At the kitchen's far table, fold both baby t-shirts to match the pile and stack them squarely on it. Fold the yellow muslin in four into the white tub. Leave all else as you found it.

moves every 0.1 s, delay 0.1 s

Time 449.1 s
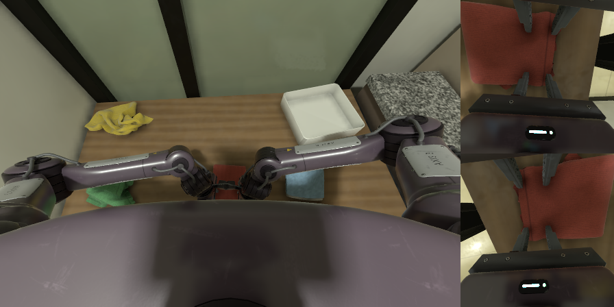C564 R506680287483599504507497600034e587584294 L483680288517598502493503400034e397596277 E500564

hold
L500502499
hold
R500503499500500500496 L500501498499500500496
hold
hold
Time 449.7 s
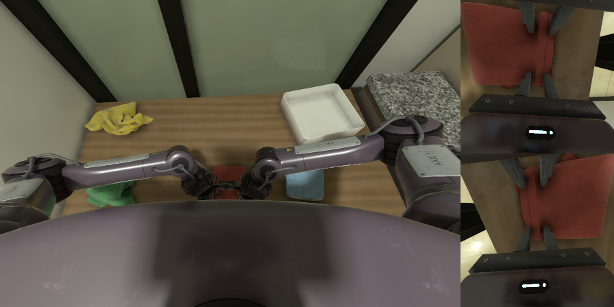C564 R505680287483599504507497600025e587584294 L483680288518598501493503400025e397596277 E500564

hold
R500502499500500500494 L500502499500500500495
hold
R500503500 L500501498
hold
R500503499500500500495 L500502499500500500495
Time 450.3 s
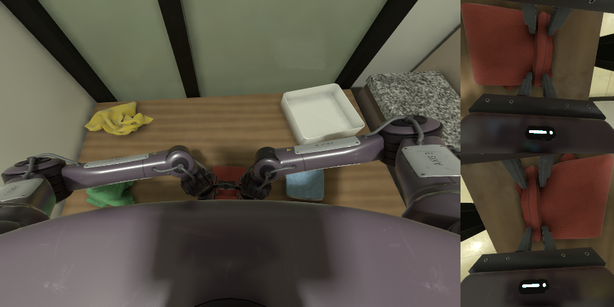C564 R505680287483599504507497600020e587584294 L483680288518598502493503400021e397596277 E500564

hold
R501502499
hold
R500503500500500500495 L500502498499500500495
hold
hold
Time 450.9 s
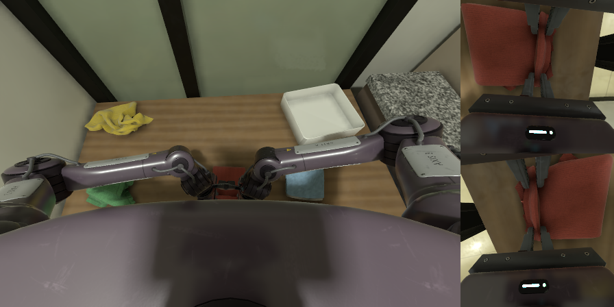C564 R505680287483599504507497600013e587584294 L483680288518598502493503400013e397596277 E500564

hold
R501502500500500500495 L500502499500500500496
L500501499500500500504
R500503499 L499502498499500500508
hold
R500503499500500500497 L500502498500500501504
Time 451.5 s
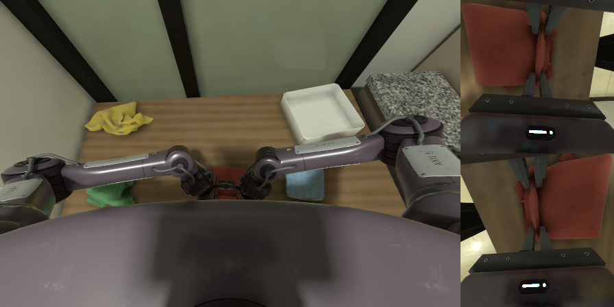C564 R505680287483599504507497600009e587584294 L483680288518598501493503400009e397596277 E500564

R500503499500500500497
hold
hold
hold
hold
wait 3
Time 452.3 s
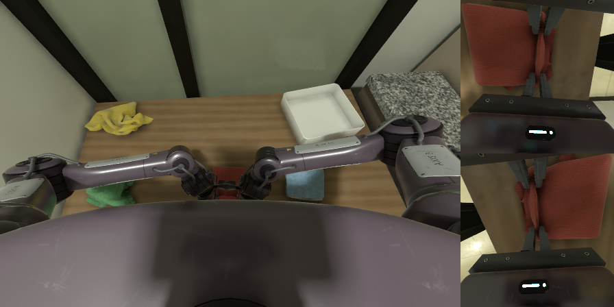C564 R505680287483599504507497600008e587584294 L483680288517598502493503400007e397597277 E500564

hold
L499502499499500500490
hold
hold
L500503498500500500500
hold
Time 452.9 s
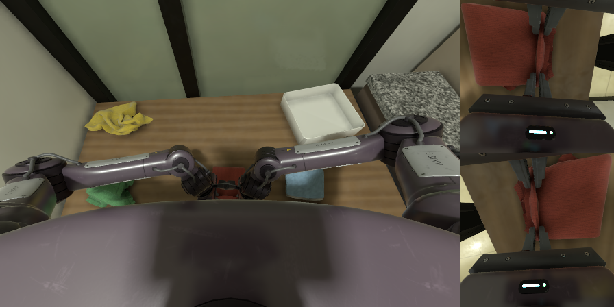C564 R505680287483599504507497600008e587584294 L483680288518598501493503400006e397597277 E500564

L499502498
hold
hold
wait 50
R500498499 L500498499500500500500
R500493500501501500500 L500494500501500500500
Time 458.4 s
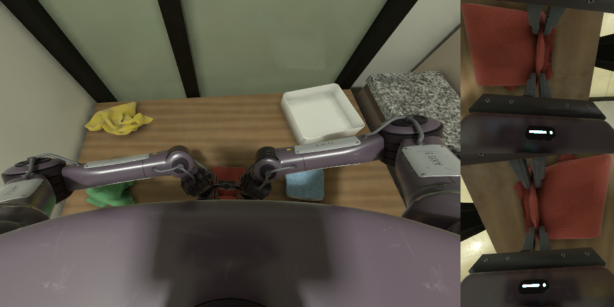C564 R505680287483599504507497600007e587584294 L483680288518598502493503400006e397596277 E500564

R500490501502501500500 L500490502
R501487502 L500487503502500500500
R501486503501500501500 L500486503
R500486504502500500500 L500486503
R500488504 L501488504501501500500
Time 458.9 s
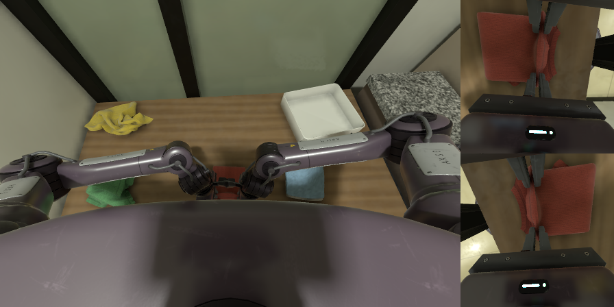C564 R506674288483598507508495600007e588582294 L483674289518598504493505400006e396595278 E500564

R500491503 L501490504
R501495501
R501498500
hold
hold
hold
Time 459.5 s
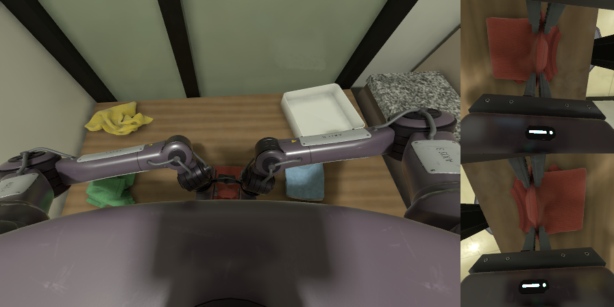C564 R506671289483598507508494600007e588580295 L483671291518598505492506400006e397594279 E500564

hold
R499503496 L500502496
R499506492 L500506492
R499509490 L500509491500499501500
R499510491499500501500 L500510491
R499511492 L500511492499500500500
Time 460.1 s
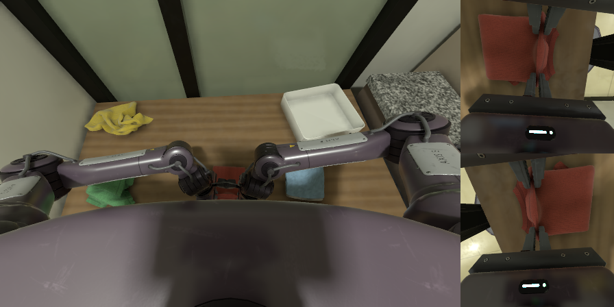C564 R505674286483598507508494600007e588583294 L483674287517598505493506400006e397596277 E500564

R500512493499500500500 L500512494498500500500
R500511495498500500500 L500511495498500500500
R500509496 L500509496
R500506498 L499505498499500500500
Re498498502
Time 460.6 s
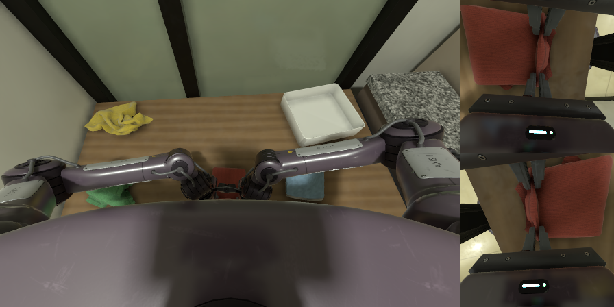C564 R505679284483598505508497600007e588585293 L483679285517598502493503400006e397597276 E500564

R500500499 L500500499
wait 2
L500501499
R500501499
hold
R500501499499500500505 L500501499500500500510
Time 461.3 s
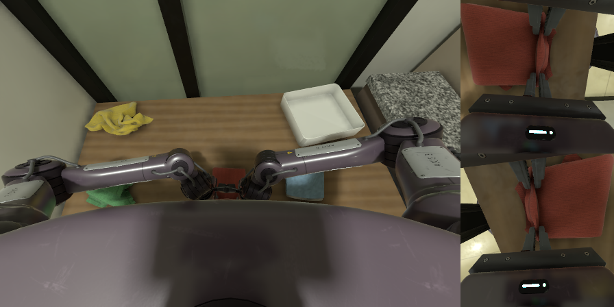C564 R505680284483598505508497600007e587585293 L483680286517598502493503400006e397597276 E500564

L500501499500500500506
hold
hold
hold
hold
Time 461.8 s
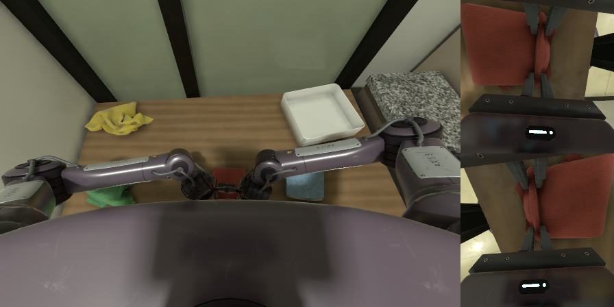C564 R505680284483598504508497600012e587585294 L483680286517598502493503400012e397597276 E500564

R500501499500500500506 L500499499500500500506
L500500499
hold
R499501499 L501501499
hold
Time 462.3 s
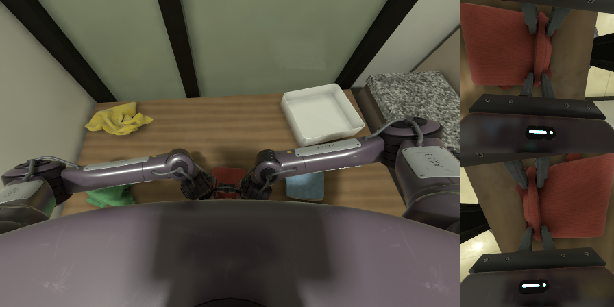C564 R505680284483598504508497600018e587585294 L483680285517598502493503400018e397597276 E500564

R500501500
R500501500500500500506 L500501500500500500506
hold
hold
hold
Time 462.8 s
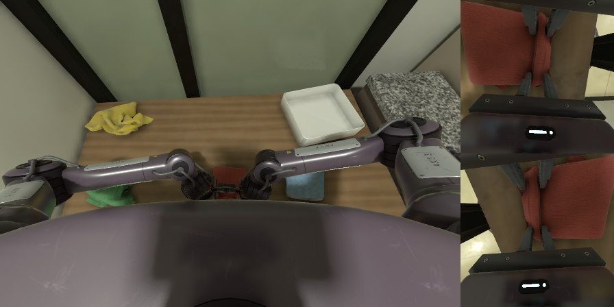C564 R505680284483598504507497600018e587585294 L483680286517598502493503400024e397597276 E500564

hold
L500501500
R500502500500500500506 L500501500500500500506
hold
R500501499
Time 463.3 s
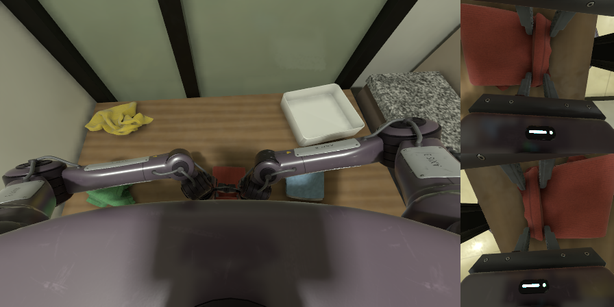C564 R505681284483598504507498600029e587585294 L483680286517598502493503400024e397597276 E500564

hold
R500501500
L500501499
R500501500500500500506 L500501499500500500506
R500502500
